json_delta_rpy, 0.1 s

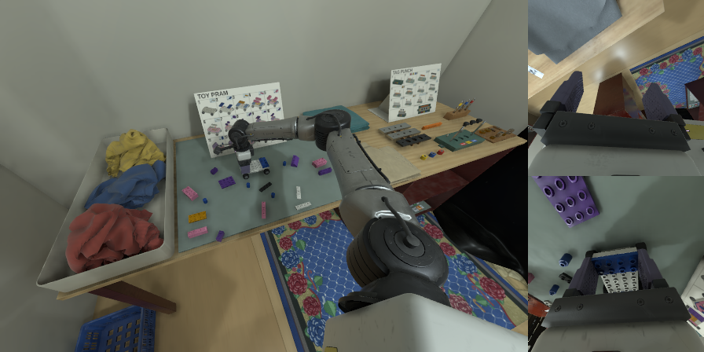R 485 -578 54, 0 1 -100, 63 -77 -1, 63. L 366 445 306, 0 0 -100, 0 -100 0, 94. Head -69 47. Camera 189 -75 602, 25 -63 -73, -93 -36 0

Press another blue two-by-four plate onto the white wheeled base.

{"right": {"grip": 0.58}}
